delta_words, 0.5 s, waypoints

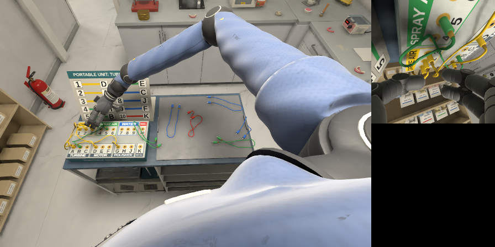R -499 778 486, -69 59 -42, 26 -34 -90, 26, tips 0 -24 159, 15 23 160, -15 25 160. Base. Head -25 58. Camera 899, 0 85 52, 100 0 0

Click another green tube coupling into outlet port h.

R right 4 up 6 away 2 tipaway 0 close 1t500500501i500500500m500498500 B500500500 E501500
